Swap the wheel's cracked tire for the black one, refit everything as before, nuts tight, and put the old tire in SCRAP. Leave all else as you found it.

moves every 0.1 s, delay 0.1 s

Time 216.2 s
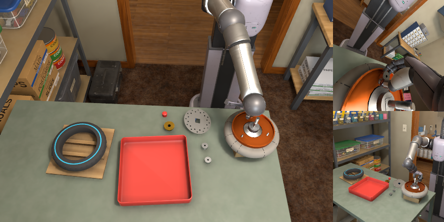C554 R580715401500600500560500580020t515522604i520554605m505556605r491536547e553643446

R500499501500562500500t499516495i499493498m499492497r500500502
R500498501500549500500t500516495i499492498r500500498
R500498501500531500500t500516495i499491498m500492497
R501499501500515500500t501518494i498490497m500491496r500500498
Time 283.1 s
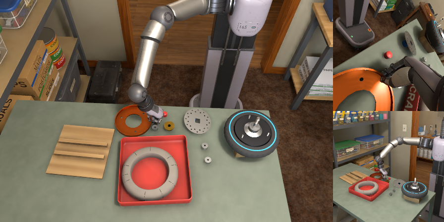C554 R483742413473596500596527500000t513531605i520542605m505543605r491534556e494656469

Rt508544466i495480487m499480485r500500497
Rt509542468
Rr500500498
Rr500500498
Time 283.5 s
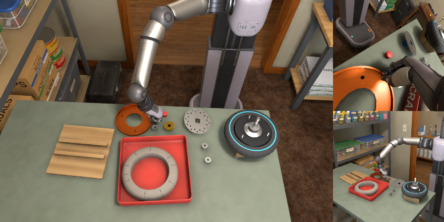C554 R483742413473596500596527500000t513534604i519542604m505544604r491534553e494656469

R500500501500500500500r500500498
R499498500500500499500
R499494500t507542468r500500498
R500489500
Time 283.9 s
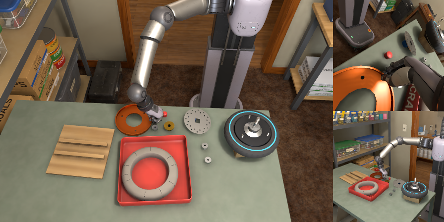C554 R483742413474597500597526500000t514534604i519542604m505544604r491534550e494656469

R501481501
R502475501m498480486r500501498
R502469501
R501469501
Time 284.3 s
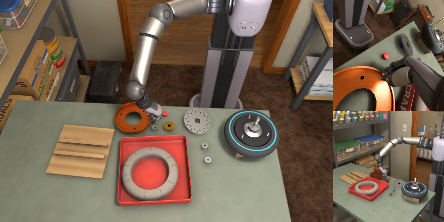C554 R482737413474597500597526500000t514534604i519542604m505544604r491534548e493653470

R501477501
R501486501r500501499
hold
hold
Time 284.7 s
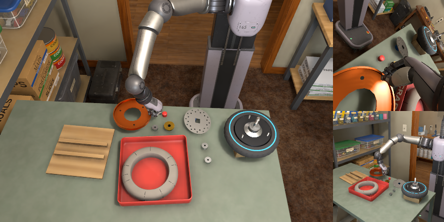C554 R483730413474597500597526500000t514534604i519542604m505544604r491535547e493649472

hold
R508489498500503501500
R516480494500507501500
R531470487500512501500
R544465482500515501500
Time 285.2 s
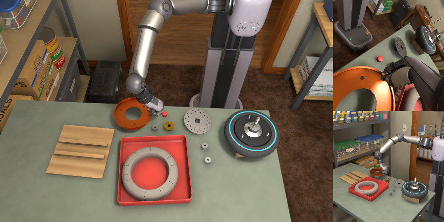C554 R484728412474597501597526497000t514534604i519542604m505544604r491536547e493647473

R556463477500518500500
R563464474501520500500
R568465472501522500500
R570467471501522500500
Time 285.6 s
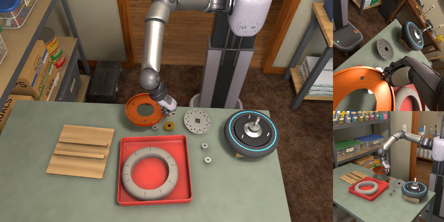C554 R499717406475597506595526480000t514534604i519542604m505544604r491536547e497639471

R572469471500522500500
R572470471500522499500
R573472470500522499500
R573473470500522499500
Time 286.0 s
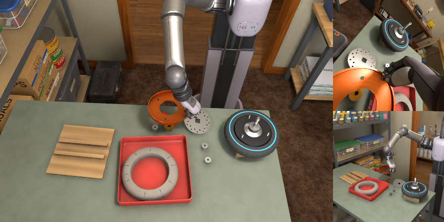C554 R521708396477597512587526458000t514534604i519542604m505544604r491536547e508630466

R573475470500522500500
R574477470500522500500
R575479470500522500500
R575481470500522499500
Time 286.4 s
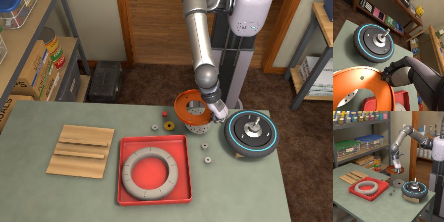C554 R544700387482597517575525439000t514534604i519542604m505544604r491536547e524625460

R575483470500522499500
R574486470500521499500
R569491473500520500500
R562497476500518500500
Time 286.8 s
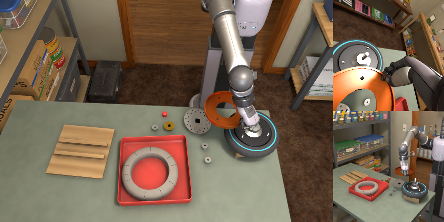C554 R567695377487597521558525423000t514534604i519542604m505544604r491536547e543626454

R550504481500515499500
R538511486500512499500m498481487
R525520492499509499500
R515528496
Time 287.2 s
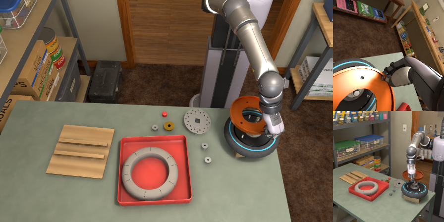C554 R585696370492597523544525413000t514534604i519542604m505544604r491536547e557635450

R508532499500503500500
R503533500
R501527501
R500520501
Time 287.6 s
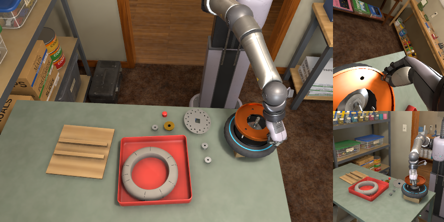C554 R588705368494597523539524411000t514534604i519542604m505544604r491536547e560641448

R500512502
R501507502
hold
hold
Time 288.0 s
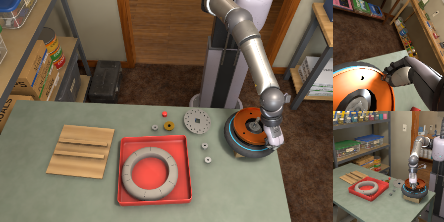C554 R588711368494597523539524411000t514534604i519542604m505544604r491536547e560643447

R500499501
hold
hold
hold
hold
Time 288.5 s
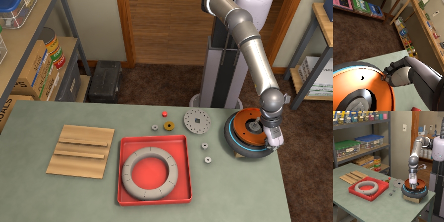C554 R588711368494597523539524411000t514534604i519542604m505544604r491536547e560644447

R500498502
hold
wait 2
R499501502501501500500
R499503502501502501500
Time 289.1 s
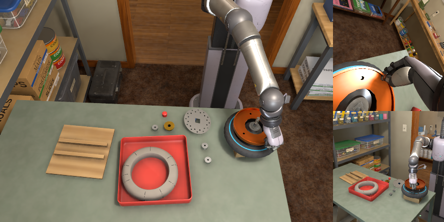C554 R588711368494597523539524411000t514534604i519542604m505544604r491536547e560643447

R499505502
R500505502
R500505502
R500505502
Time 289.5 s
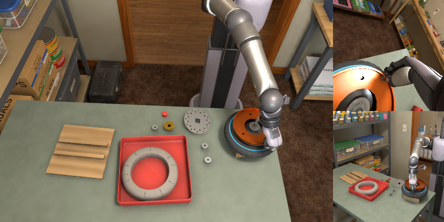C554 R588713369493597524538525411000t514534604i519542604m505544604r491536547e560644447

Rt506542468m498481488
hold
R500500501
hold
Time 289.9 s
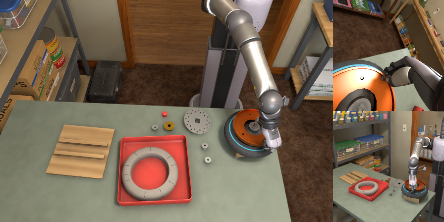C554 R588714369493597524538525411000t513534604i519542604m505544604r491536547e560645447

hold
hold
R500496502
R500492502
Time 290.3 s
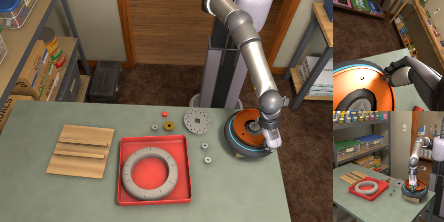C554 R588715369493597524538525411000t513534604i519542604m505544604r491536547e560645447

R500489502
R500489501
R501491501
hold
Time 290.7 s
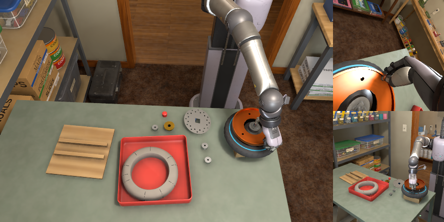C554 R588712369493597524538525411000t513534604i519542604m505544605r491536547e560644447

hold
hold
hold
R501500502499501501500
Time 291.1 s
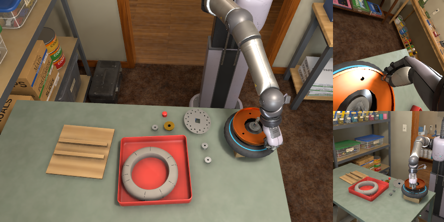C554 R588711369493597524538525411000t513534604i519542604m505544605r491536547e560643447

R502502502499501502500
R502504502499501502500
R502505502
R501506501
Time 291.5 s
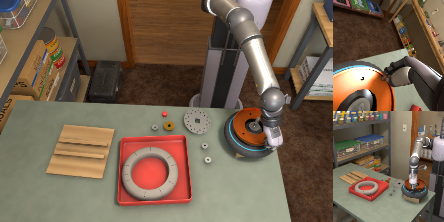C554 R588712369492597523537524410000t513534604i519542604m505544605r491536547e561643447

R501505501
R500503501
hold
hold
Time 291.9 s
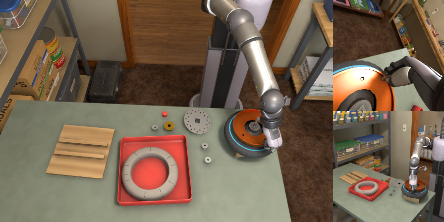C554 R588714369492597523536524410000t513534604i519542604m505544605r491536547e561644447

R501499502
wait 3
R500501501
R500503501
R500505501
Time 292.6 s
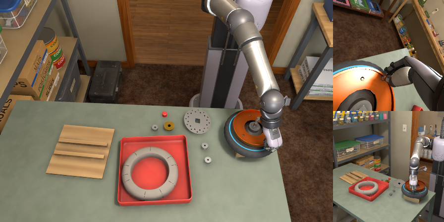C554 R589715369492597523536524410000t513534604i519542604m505544605r491536547e561644447

R500505501
R500505502
R500506502t504535479i496485492m499485491
Rt501513495i499495498m499495498
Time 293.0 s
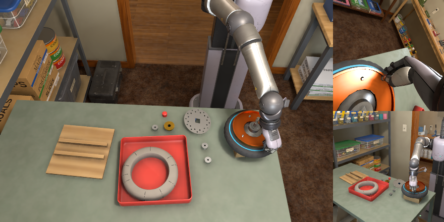C554 R588717369492597523536524410000t513534604i519542604m505544605r491536547e561645447

Rt500499500i500501500m500501500
R501500501t500498500i500502500m501502500
Rt500498500i500503500m501503500
R501499501499500500500t500497499i500504500m500504500
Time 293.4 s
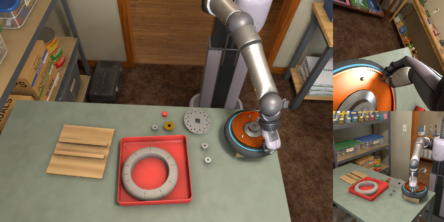C554 R588718369492597523536524410001t513531605i520544604m505545605r491536547e561646447

Rt500495500i500507501m500505500r500499504
Rt500497500i500505501m500504500r500498505
Rm500503500r500498506
Ri500502500r500499505
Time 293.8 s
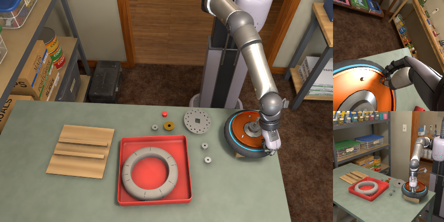C554 R589718369492597522536524410010t513527604i520550605m505550605r492535550e561646447

hold
R500499501i500502501
Rr500500501
Ri501502501
hold
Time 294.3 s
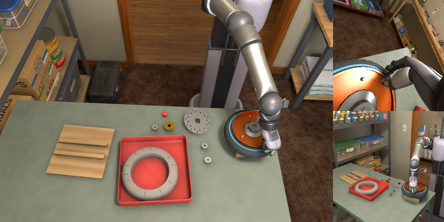C554 R588718369492597522536523410012t513527604i520551605m505552605r492533555e561646447

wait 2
R501492501i500502500
R500484501t500496500i500507500m500505500
R497478502t500492500i500510500m500508500
R491476505499499500500i500507500
